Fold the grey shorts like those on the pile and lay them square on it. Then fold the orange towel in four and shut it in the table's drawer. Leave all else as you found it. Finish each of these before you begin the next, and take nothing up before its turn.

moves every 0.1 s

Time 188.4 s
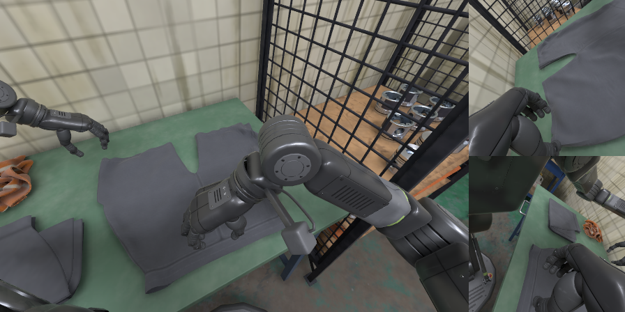C547 R488594288500600500402500481047t515516624i522578625m504578625r487579621l473581609e579585285 L391603359500600500416500446048t515484624i521421626m504422625r487421621l472419609e372572274 E517543

R466509491500495500500 L500505498500502500500
R465511492500495500500e473493510 L499505498500502500500
R466512492500494500500e479483512 L499506498
R467514492500494501500e482477512 L500507499500502500500
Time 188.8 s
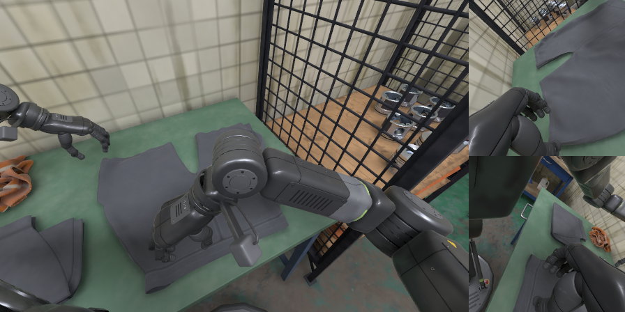C547 R475598285501600500403501475047t515516624i522578625m504578625r487579621l473581609e568582289 L391606358500600500415500448048t515484624i521421626m504422625r487421621l472419609e372573274 E517543

R469516492500494501500e481477511 L500509498
R470518493500495501500e480479510 L500510498
R471520493e479480508 L499513498
R472522493500498501500e477486506 L499514498
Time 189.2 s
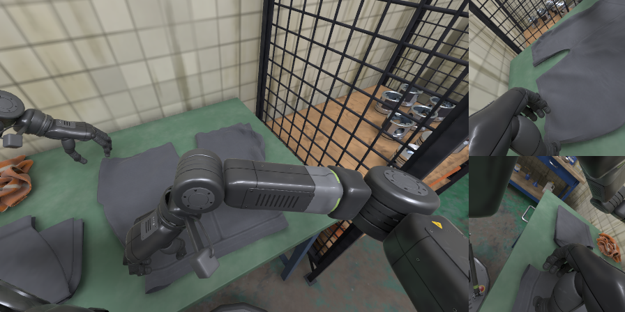C547 R461607282501600500405501468047t515516624i522578625m504578625r487579621l473581609e560573293 L390611358500600500414500449048t515484624i521421626m504422625r487421621l472419609e373575273 E517543

R474524493e476497502 L499515498
R476527494501498501500e476510498 L500519498
R480527495e478520494 L500519498
R488524497500498500500e485521493 L500517498
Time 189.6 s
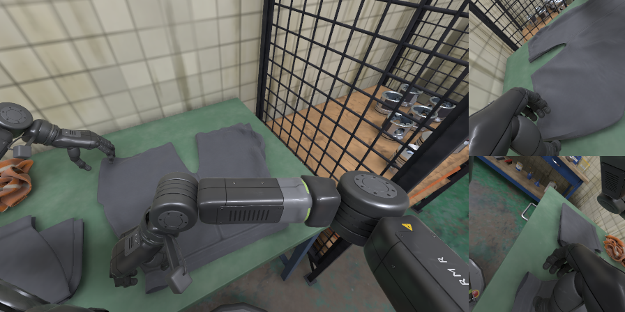C547 R451618280500600500406500466047t515516624i522578625m504578625r487579621l473581609e552575293 L390619357500600500414500449048t515484624i521421626m504422625r487421621l472419609e374578272 E517543

R495519498 L501513499
R499510499 L501506500
hold
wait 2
L501499499
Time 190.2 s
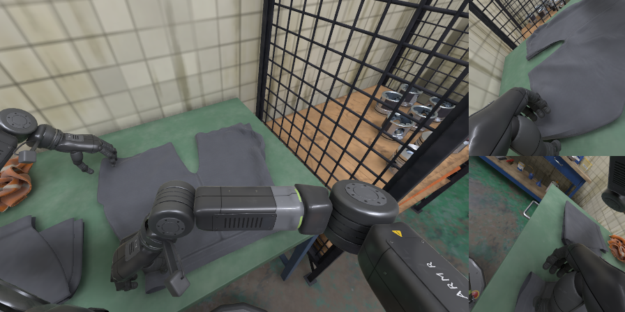C547 R450622279500600500406500465047t515516624i522578625m504578625r487579621l473581609e550580291 L390622357500600500414500449048t515484624i521421626m504422625r487421621l472419609e374580272 E517543

hold
R502498500
hold
hold
R501499500
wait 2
R501504499 L502503500
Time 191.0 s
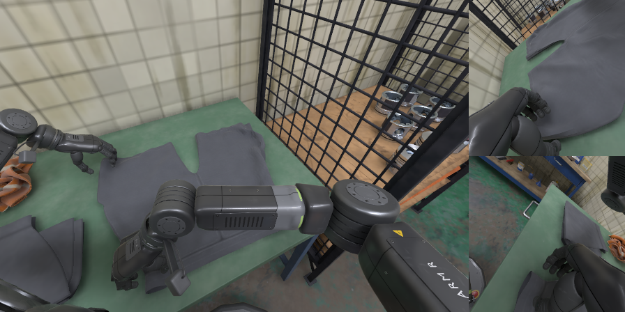C547 R451622280500600500406500465047t515516624i522578625m504578625r487579621l473581609e550579291 L390622357500600500414500449048t515484624i521421626m504422625r487421621l472419609e374580272 E517543

R500508499 L503507501
R500511499500500501500 L504510501
R500510499 L504509501500501500500
R501507499 L503506500
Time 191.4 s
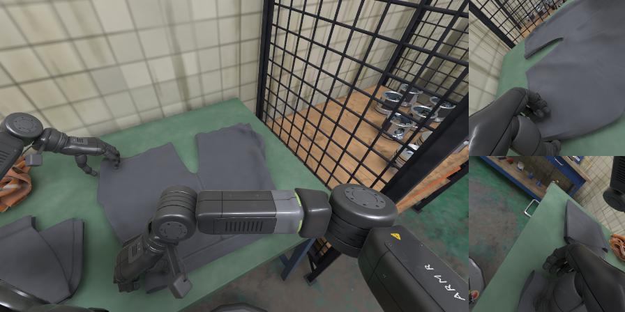C547 R451626279500600500406500465047t515516624i522578625m504578625r487579621l473581609e550582291 L391626358500600500414500449048t515484624i521421626m504422625r487421621l472419609e375581272 E517543

hold
hold
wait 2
R501500499 L501500500
R501502499 L501502500
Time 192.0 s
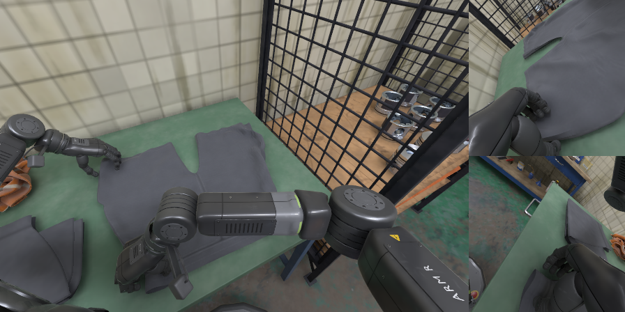C547 R450627279500600500406500465047t515516624i522578625m504578625r487579621l473581609e550582290 L391627358500600500414500449048t515484624i521421626m504422625r487421621l472419609e375582273 E517543

R501503499 L501502499
R500502500 L500502499
R500502500 L500502499
R501502500 L501502499
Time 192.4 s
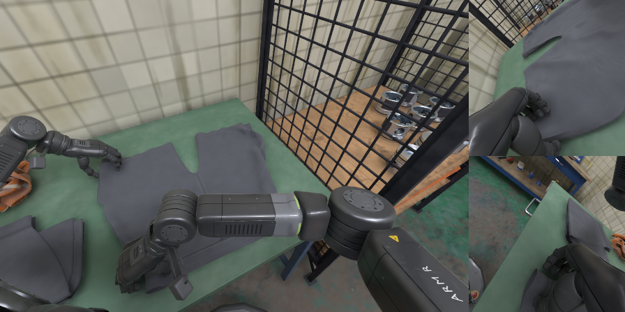C547 R450628279500600500406500465047t515516624i522578625m504578625r487579621l473581609e550583290 L391628358500600500414500449048t515484624i521421626m504422625r487421621l472419609e375582273 E517543

R501502500 L501502499
R501502500
Rt501499500
hold
Rt501500500
Lm500500501
R502502500t500503500i499498500m500497500r501497500l500496500 L501502499t500497501i500503500m500502501r500503500l500503500
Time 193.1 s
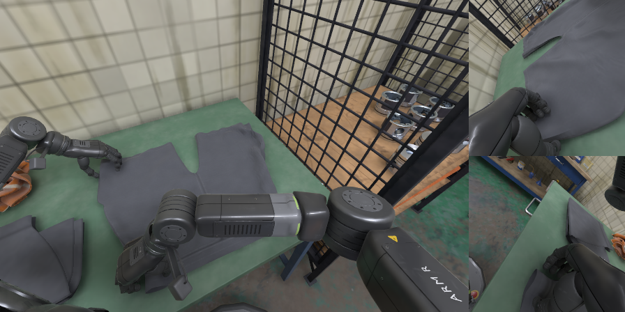C547 R450628279500600500406500465048t515515624i522578625m504578625r487579621l473581609e550583290 L391628358500600500414500449048t515484624i521421625m504422625r487421621l472419609e375583273 E517543

Rt500505500i499495500m500495500r501495500l500494500 Lt500495500i500505500m500505500r500505500l500506500
Rm500495500l500494500
Ri500496500m500495500r500496500l500494500 L500503499t500495500i500505500m500505500r500505500l500506500
Rt501505500i500496500m500495500r500496500l500494500 Lt500496500i500505500m500505500r500505500l500505500
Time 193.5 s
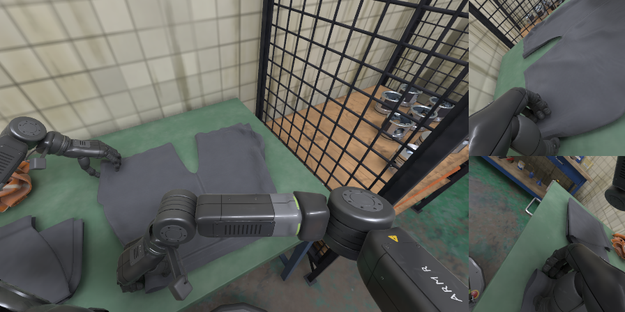C547 R450628279500600500406500465041t514517624i521573625m504573625r488574621l473574609e549583290 L391628358500600501414501449039t515480624i521425625m504426625r487426621l472425609e375583273 E517543

Ri500496500m500495500r500496500l500495500 Li500505500l500505500
Ri500496500m500495500r500496500l500495500 Lt500496500i500505500m500505500r500504500l500505500
Rt500505500i500496500m500495500r500496500l500495500 Lt500496500i500505500m500505500r500505500l500505500
R501501500t500505500i500496500m500495500r500496500l500495500 Lt500496500i500506500l500505500
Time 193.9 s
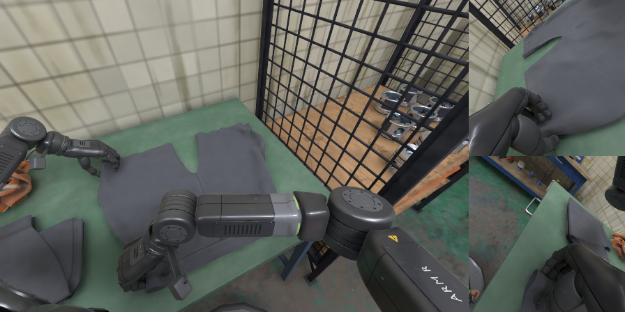C547 R450628279500600500406500465034t515518624i521568625m504567625r488569621l473567609e549583290 L391628358501600501414501449030t515476624i521430626m504432625r487432621l472432609e375583273 E517543

Rt500506500i500496500m500495500r500496500l500496500 Lt500496500i500506500m500505500r500504500l500505500
Rt500506500i500496500m500495500r500496500l500496500 Lt500495500i500506500m500505500r500504500l500505500
R501502500t501506500i500496500m500495500r500496500l500496500 L500502499t500495500i500506500r500504500l501505500
Rt501507500i500496500m500495500r500496500l500496500 Lt500495500i500506500m500505500r500505500l501505500
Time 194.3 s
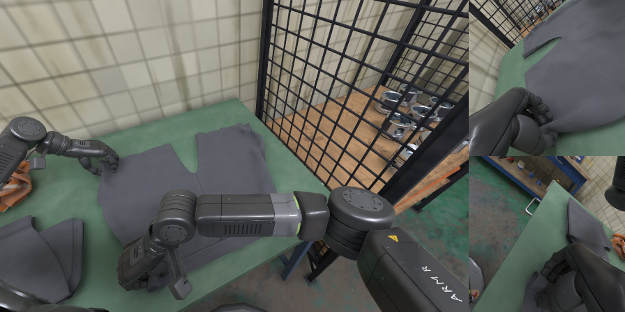C547 R450628280500600500406500465025t514522625i521564625m504561626r488564621l472562609e549583290 L391628358501600500414501449019t515471625i521435626m504437625r487437621l472438609e375583273 E517543

Rt501507500i500496501m500494500r500496500l500496500 Lt500495500i500506500m500505500r500505500l500505500
Rt501508500i500496501m500494500r500496500l500496500 Lt500495500i500507499r500505500l500505500
R500502499t500508500i500495500m500494500r500496500l500496500 Lt500495500i500507499m500505500r500505500l500505500
Rt500508499i500492499m500494499r500496500l500496500 Lt500495500i500507499m500505500r500505500l500505500
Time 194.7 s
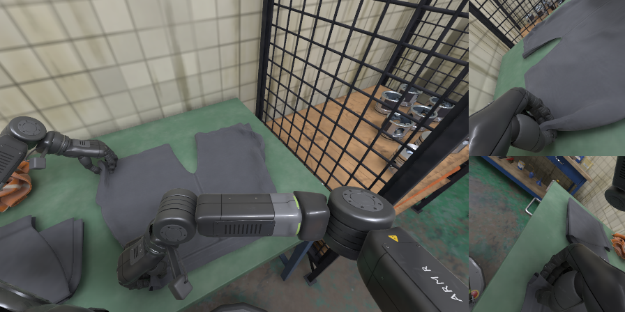C547 R450628279500600500406500465014t514527625i521559626m504554626r488559621l472557609e549583290 L391628358500600500414500449008t515465625i521442626m504442625r487443621l472444609e375583273 E517543

Rt501509499i500493499m500494499r500496500l500495500 Lt500495500i500506500m500504500r500505500l500505500
R501501500t501509499i500494499m500494499r500496500l500495500 Lt500494500i500505500m500505500r500505500l500505500
Rt501503500i500495500m500495500r500496500l500495500 L501503499t500493499i500506499m500505500r500505500
R501502500i500495499r500496500l501496500 Lt500491499i500503499m500505500r500505500
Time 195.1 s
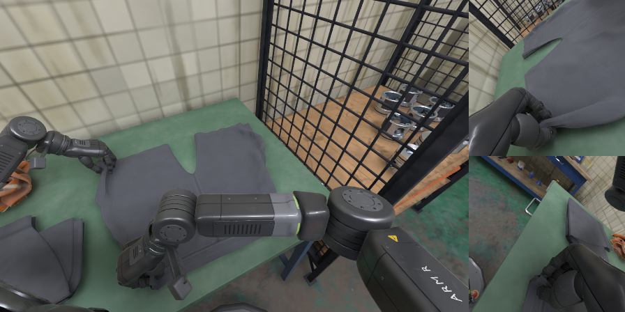C547 R450628279500600500406500465005t514531625i521553626m504550626r488555621l472551609e549583290 L391628358500600500414500449002t515463626i521445626m504446626r487449622l472450609e375583273 E517543

Rt501502499i500494499r500495500 L501503498t500496499m500506499r500504500
Rt502514497i500494498m501495498r500493500 Lt501481493i499510496m500505497l500501500
Rt503530490i499490495m501492495 L500503499t503467485i498519493m500509495
Rt506542481i498482491m501488493 Lt506457476i498524489m501512493
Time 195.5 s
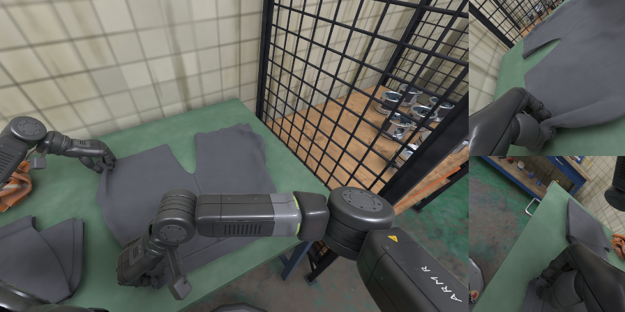C547 R450628279500600500406500465003t514530625i521549625m504549626r488549622l473549609e549583290 L391628358500600500414500449001t515462626i521446626m504448626r487452622l472451609e375583273 E517543

Rt506544478i498480489m501487492
Rm501486492
L501502499i499524488
Ri498480490
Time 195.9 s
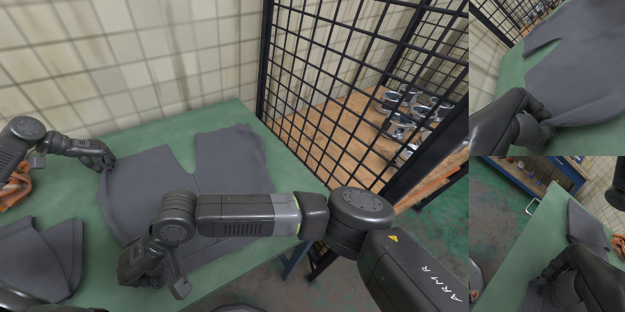C547 R450628279500600500406500465001t514533625i521549625m505550627r488547622l473549609e550583290 L391628358500600500414500449000t516461625i521446626m505448626r487452622l472451609e375583273 E517543

hold
hold
Ri498479489
L501503498
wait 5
R502498500 L502498499
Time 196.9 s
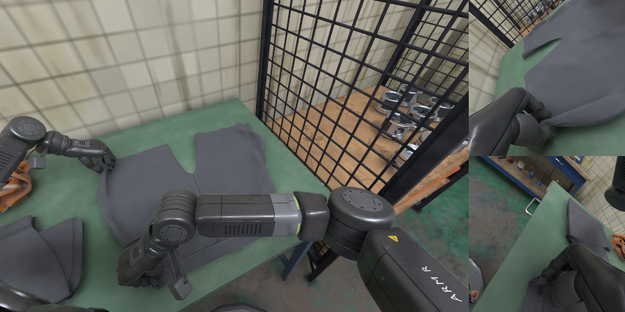C547 R450628279500600500406500465001t514533625i521549625m504550627r488547622l473549609e550583290 L391628358500600500414500449000t516461625i522446626m505447626r487452622l472451609e375583273 E517543

R502494500 L504492499
R503489501 L506484501500499500500
R505484502500500500500 L509477502
R508483503 L513476504500499499500
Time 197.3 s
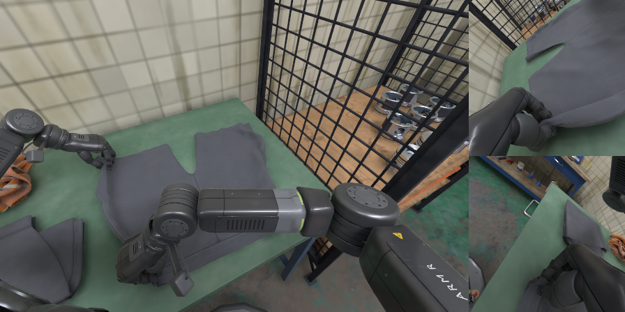C547 R452623280500600500406500465001t514533625i521549625m504550627r488547622l473549609e551581291 L393622359500600500414500449000t516461625i522446626m505447626r487452622l472451609e375581273 E517543

R511485503 L516477505
R513487504 L517479506
R513487505 L517479507501499499500
R513487505 L517480507
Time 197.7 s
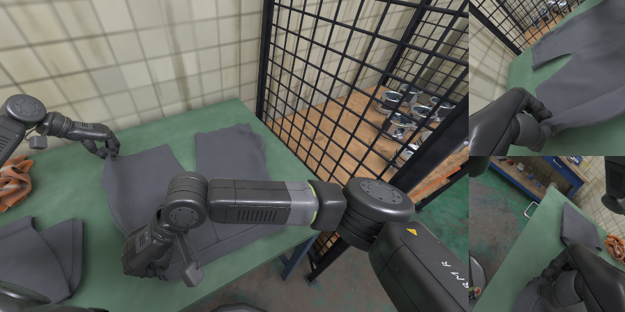C547 R456618282500600500406500465001t514533625i521549625m504550627r488547622l473549609e555579292 L400613362502600501415502448000t516461625i522446626m505447626r487453622l472451609e375578276 E517543

R512487505 L517481507
R512488504 L518480507
R512488505 L519480507501500499500
R512489505e508489503 L519481507
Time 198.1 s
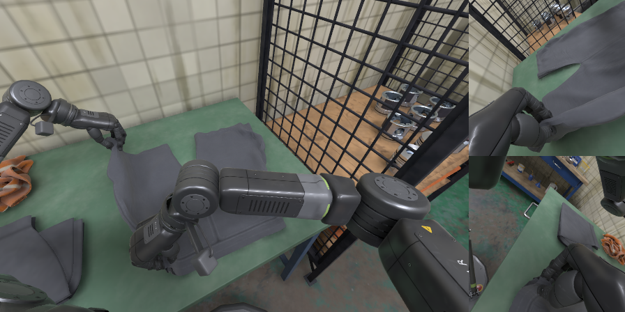C547 R461614284500600500406500465001t514533625i521549625m504550627r488547622l473549609e559576292 L407606365502600501415503447000t516461625i522446626m505447626r487453622l472451609e375575279 E517543

R511489504e508485504 L519482507
R511489504e508483504 L519481507
R511490504e508485503 L519482507
R511490504e508486502 L520482508501499499500
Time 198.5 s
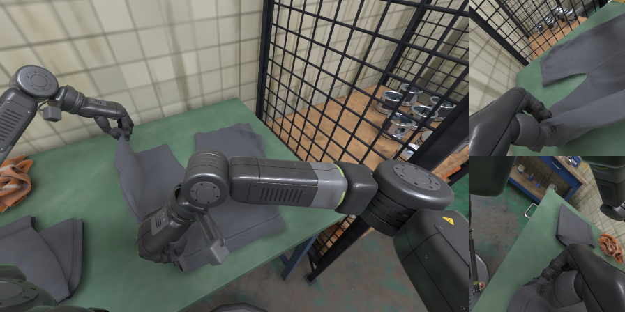C547 R465609286500600500406500465001t514533625i521549625m504550627r488547622l473549609e563570293 L414599368503600501415503447000t516461625i522446626m505447626r487453622l472451609e378575284 E517543

R512490504e508486501 L520482508
R512490504e509486501 L520483507
R512490504e508486501 L520483507
R512491504e507489501 L521484508
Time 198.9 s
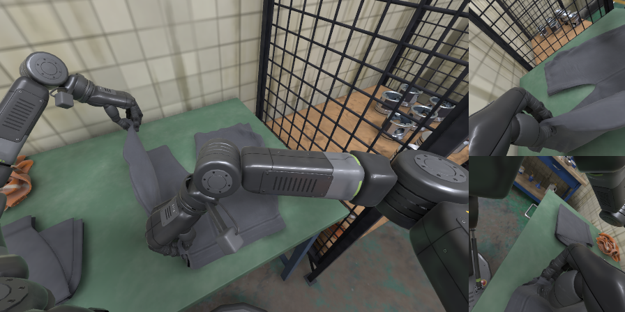C547 R469606288500600500406500465001t514533625i521549625m504550627r488547622l473549609e568565294 L422593371503600502415504447000t516461625i522446626m505447626r487453622l472451609e382576291 E517543

R512491504 L521484508
R512492504 L522486508
R513491505 L522486508
R513492505 L522487508501499499500
